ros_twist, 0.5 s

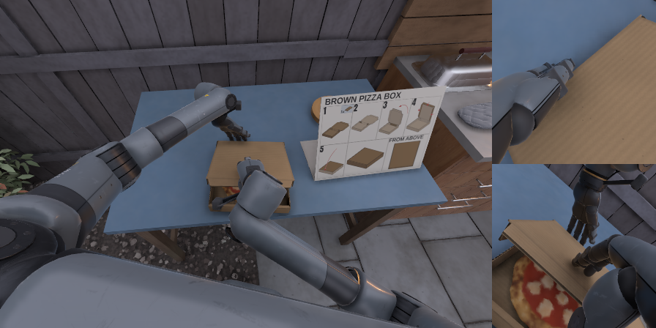R 407 72 953, 6 2 -100, 95 31 7, 96, tips 17 -13 122, 29 106 124, 6 107 125, -13 41 66. L 587 152 871, -63 -27 -73, -77 12 62, 28, tips 58 -103 74, 33 -143 96, 6 -153 101, -22 -144 97. Base. Head 12 56. Camera 119 14 1503, 55 11 -83, 20 -98 0

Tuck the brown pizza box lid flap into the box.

right_twist: {linear: {x: 0.016, y: 0.004, z: -0.093}, angular: {x: 0.00, y: 0.00, z: 0.00}}
right_gripper: {position: 0.096}
right_thumb: {thumb_x: 0.000, thumb_y: 0.000, thumb_z: 0.000}
right_index: {index_x: 0.000, index_y: 0.000, index_z: 0.000}
right_middle: {middle_x: 0.000, middle_y: 0.002, middle_z: 0.000}
right_ring: {ring_x: 0.000, ring_y: 0.000, ring_z: 0.000}
left_twist: {linear: {x: -0.024, y: -0.003, z: -0.001}, angular: {x: 0.00, y: 0.00, z: 0.00}}
left_gripper: {position: 0.028}
left_thumb: {thumb_x: 0.000, thumb_y: 0.000, thumb_z: 0.000}
left_index: {index_x: 0.000, index_y: 0.000, index_z: 0.000}
left_middle: {middle_x: 0.000, middle_y: 0.000, middle_z: 0.000}
left_ring: {ring_x: 0.000, ring_y: 0.000, ring_z: 0.000}
cmd_vel: {linear: {x: 0.000, y: 0.000}, angular: {z: 0.000}}
head: {pan: 0.00, tilt: 0.00}
